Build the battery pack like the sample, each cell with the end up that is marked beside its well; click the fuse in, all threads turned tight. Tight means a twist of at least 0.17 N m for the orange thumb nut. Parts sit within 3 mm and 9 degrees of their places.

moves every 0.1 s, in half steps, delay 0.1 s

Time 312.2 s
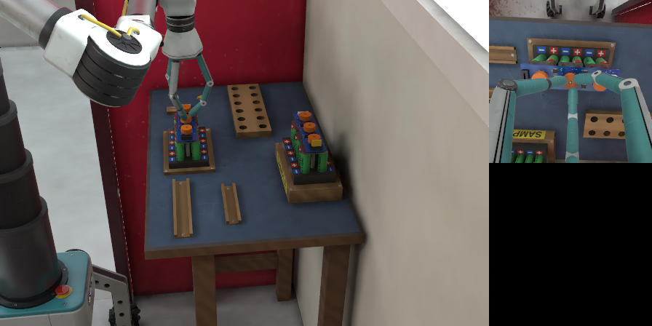C533 R464677570500600500538500593012t500487698i513504698m493509698e445607481

R493504502500516500500
R493504502500516500500
R493504502500514500500
R493504502500514500500
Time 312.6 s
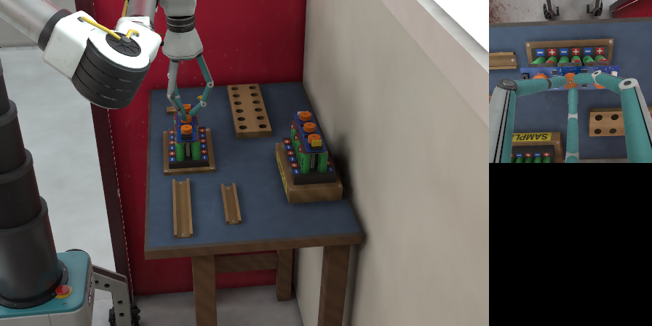C533 R464677570500600500545500589012t500487698i513504698m493509698e444608481

R493504502500514500500
R498498501500496500500
hold
hold
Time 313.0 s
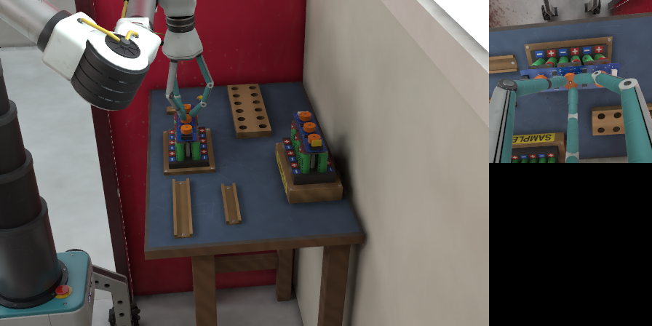C533 R464677570500600500545500589012t500487698i513504698m493509698e444608481

hold
hold
R498502501500492500500t500514495i479491491m516486491
R496504501500478500500t500505498i489497496m505493496
R494506500498438499500t500494501i502504500m493500500
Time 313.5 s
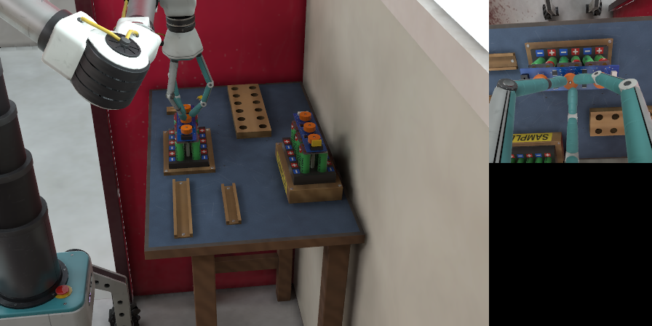C533 R464677570500600500543500590012t500487697i512505698m492508698e444607481

R494504500498404499500t500491502i507506502m489503502
R496504501498416499500t500489503i509506502m489504502
R498504499500450500500t500488503i507504502
Rt500497500i502501500m498501500
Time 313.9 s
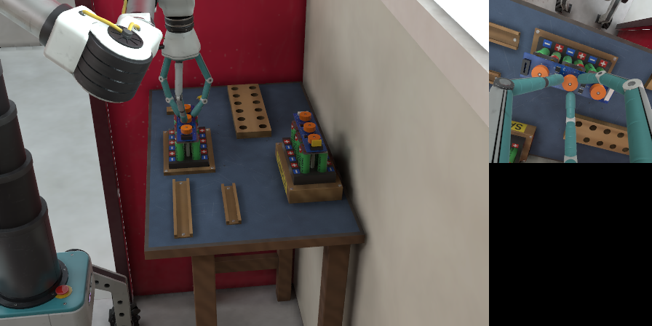C533 R464678570501600500499500600032t500478700i519511699m481511699e446604481

Rt500501500
Ri499499500m501500500
R498498501t500502500
Rt500505500i496497500m504497500
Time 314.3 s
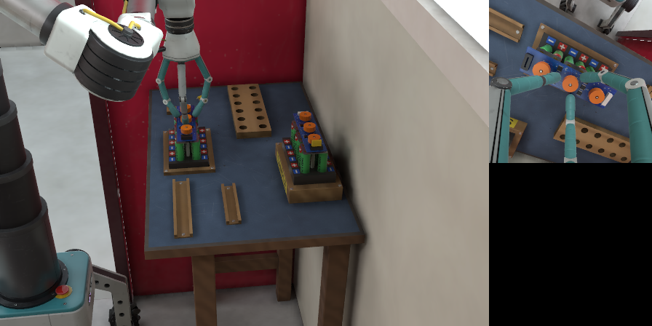C533 R464678570500600500495500600032t500477700i519511700m480512699e446604480

Rt500506500i495497500m509495500
Rt500505500i495498500m504498500
Rt500506500i496498500m504498500
Rt500504498i495497498m505497498
Rt500510496i488493495m514492495
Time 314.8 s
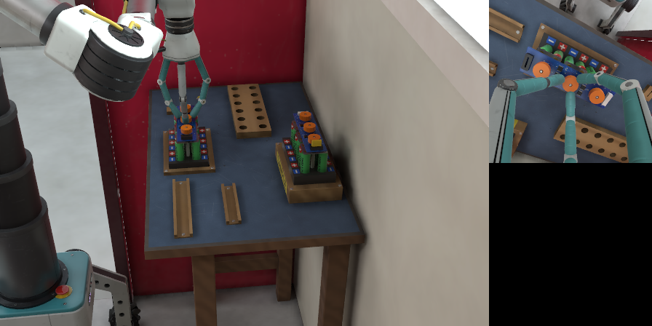C533 R464678570500600500495500600019t500484699i514508699m486508699e446604480

Rt500515494i481489492m520488491
Rt500514495i482490493m519489492
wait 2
Ri482491493
hold
R498496501500504500500
R497496503500508500500
R498496501500518500500
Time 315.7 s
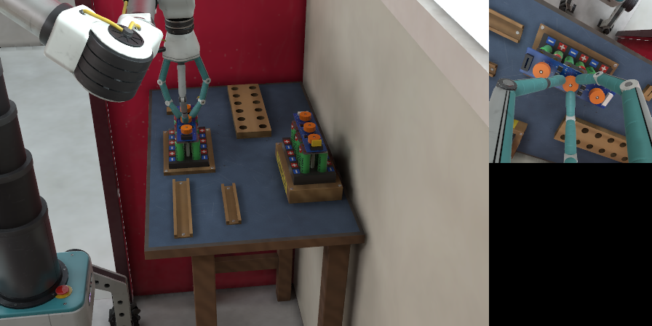C533 R464678570500600500497500600018t500485699i514507699m487508699e446604480

R497496503498528499500
R497496503498536499500
R497498503500538500500i481493493m518487492
R498498501500540500500t500515495i477494492m520485491
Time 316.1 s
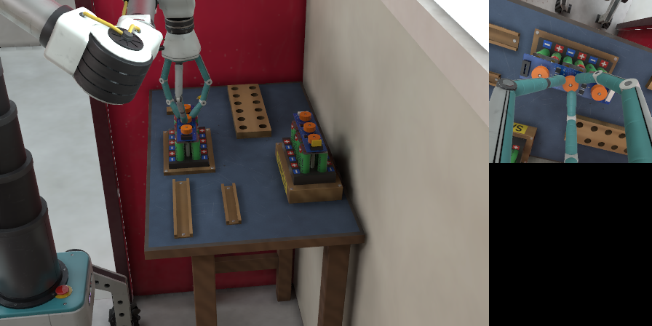C533 R464678570500600500516500599018t500485699i515505699m488510699e445606481

R498496501500540500500t500517494i474493490m521482490
R498496501500536500500t500519493i470493488m523480488
R497496503500526500500i470494488m522478488
R497496503500520500500i469496488m520477488
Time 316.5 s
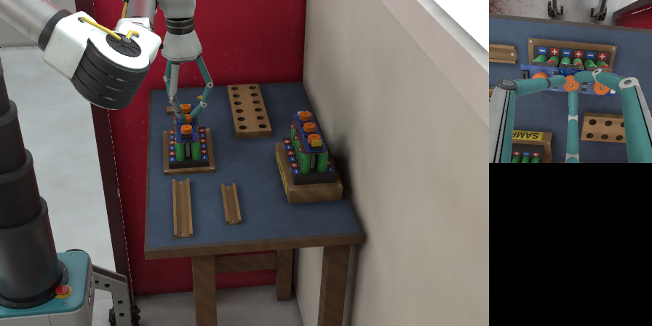C533 R464678570500600500536500593018t500486698i516503699m490512699e444608481

R497496503500516500500t500518494i468498489m520475488
R497496503500514500500
R498498501500496500500i468498488m519474488
Ri471493488m518474488
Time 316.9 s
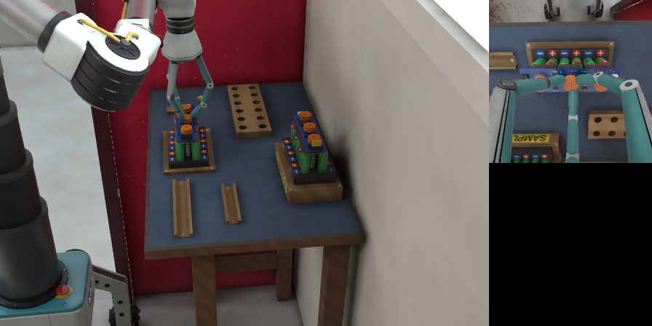C533 R464677570500600500541500591012t500487698i508509698m491508698e444608481

Rt500516494i482486491m520486490
Rt500517494i482484491m522485490
hold
R498498501500500500500
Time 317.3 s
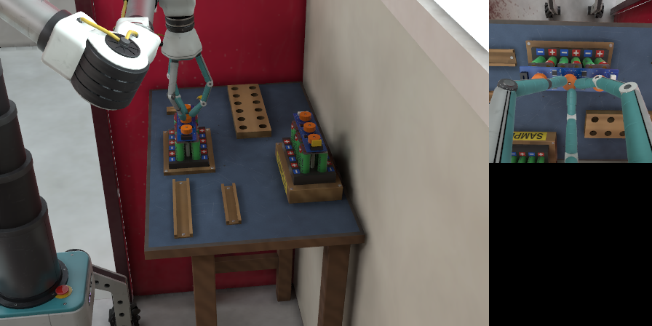C533 R464677570500600500538500592012t500487698i508509697m490508698e444608481

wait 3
Rt500516494i482485491m521486490
R496502499t500509497i491490495m512491494
R496504499t500497500i504498500m498499499
Rt500491502i511502502m491503502
Rt500489502i513503502m489504502
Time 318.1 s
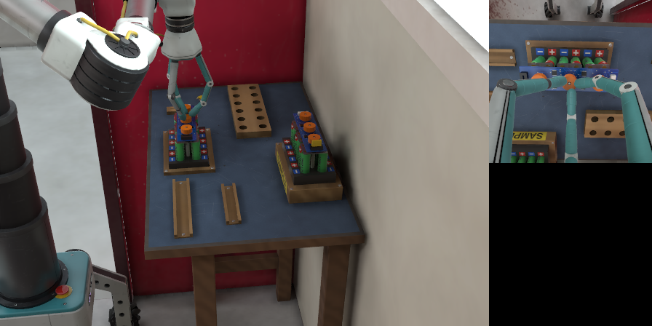C533 R464677570501600501538499592015t500486697i511508698m488508698e444608481

R497504497498500501500t500488502i512504502m489505502
Rt500495501i503501501m496502501
Rt500501500m501500500
R498492501
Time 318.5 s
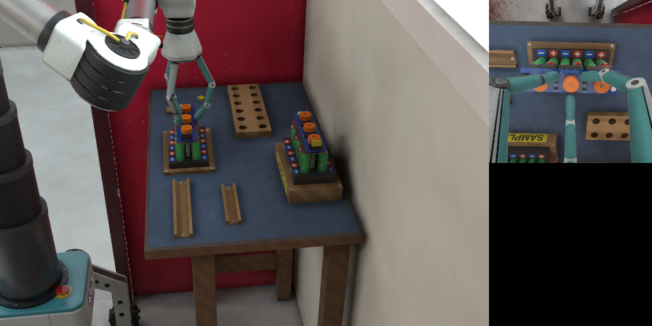C533 R464678570500600500538500592036t500475700i521511700m479512700e444608481

R498478501
R499466512501490498500
R501470542500458500500
R503482571500422500500
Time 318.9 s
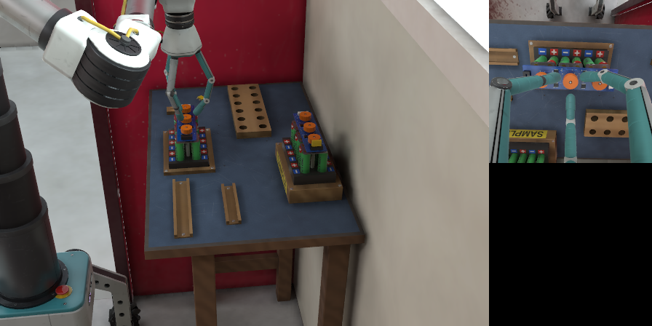C533 R464674572500600500531500595033t500477700i520511700m480512700e446606483

R505498593500398500500
R505508601500388500500
R505514603500386500500
R505516603500386500500
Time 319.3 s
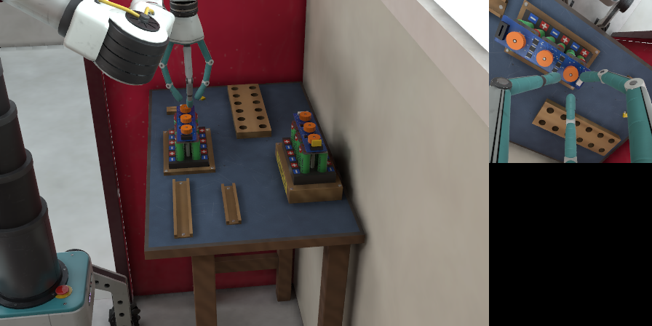C533 R465675588500600500469500595033t500477700i520511700m481512700e452603498

R505516601500386500500
R505516601500384500500
R505516601502384499500
R505516603502384499500
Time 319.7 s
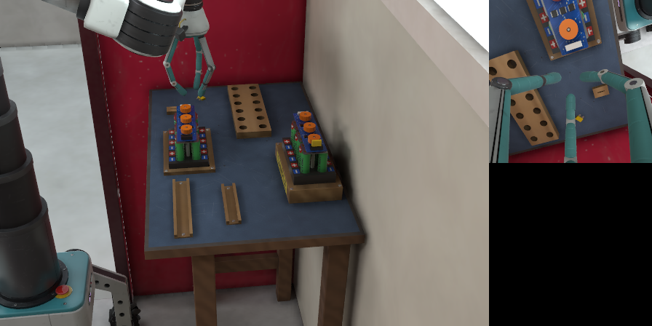C533 R466678605499600499416500554033t500477700i520511700m481512700e456599516

R505516601502384501500
R505516601500384500500e498470605
R505518603500384500500
R503524601502388499500
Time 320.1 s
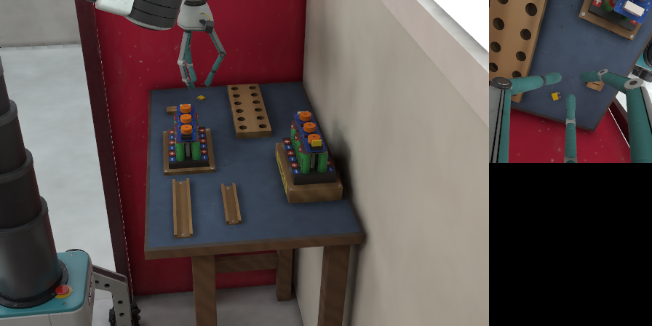C533 R468681623499600499401499487033t500477700i520511700m481512700e456594534

R504544592502394499500
R503562578502410499500
R503566551501442498500
R499552525502470499500
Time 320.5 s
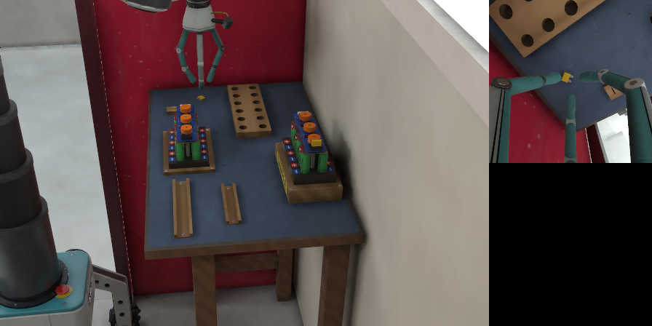C533 R469691637499600499422499438033t500477700i520511700m481512700e450595550

R498530508
hold
hold
hold
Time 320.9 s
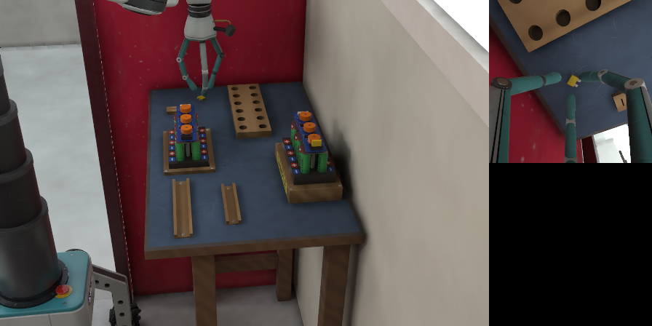C533 R469695638500600500425500434033t500477700i520511700m481512700e449597551

R498500499
hold
Rt500501500i499500500
R500500500m501499500
R500502500t500501500
R499504502
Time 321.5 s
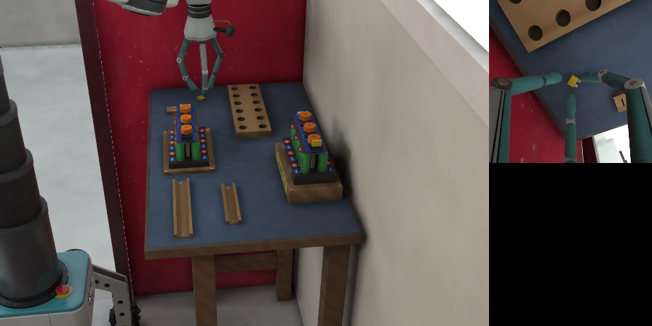C533 R469695638500600500425500434032t500478700i519511700m481511700e448598551

R499508502
R498516501
R498520499
hold
